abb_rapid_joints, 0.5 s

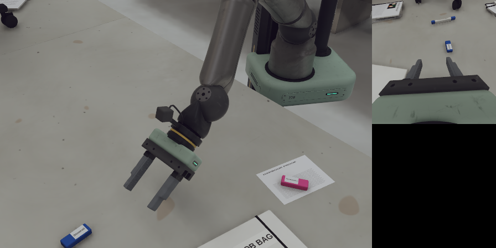R joints 51 47 20 78 87 -23 92, 626 -539 92, 47 -68 -56, -82 -57 0, 62. Torso joints 322. Base. Camera 1186 -551 693, -78 13 -61, 17 99 1
MoveAbsJ [51.0,46.6,19.7,78.2,86.8,-22.7,91.6], vmax, fine, tool0;
g_MoveTo 62.4;
Set_torso [322.0];
Set_base [0.0,0.0,0.0];

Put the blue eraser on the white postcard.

MoveAbsJ [56.2,54.2,18.2,67.6,87.0,-14.7,84.8], vmax, fine, tool0;
Set_base [-0.2,-0.1,0.0];
